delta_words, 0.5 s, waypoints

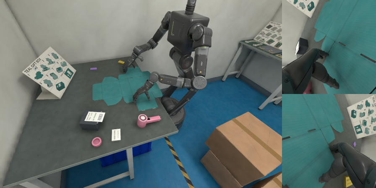R -106 749 1182, -4 96 29, -82 13 -56, 96, tips 15 -12 123, 21 107 124, 4 107 125, -13 107 121, -28 104 102. L 23 748 733, 11 96 -26, 99 -12 -2, 96, tips 15 12 123, 20 -105 124, 4 -107 125, -12 -107 122, -28 -104 102. Base. Camera 1569, 1 68 73, 100 -2 0

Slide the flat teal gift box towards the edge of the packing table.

R right 18 down 1 away 28 ccw 2 close 1t500500501i500497501m500500500r500500500l500500500 L right 43 down 3 away 35 ccw 2 tipright 1t500500500i502503502m499500500 B500500500
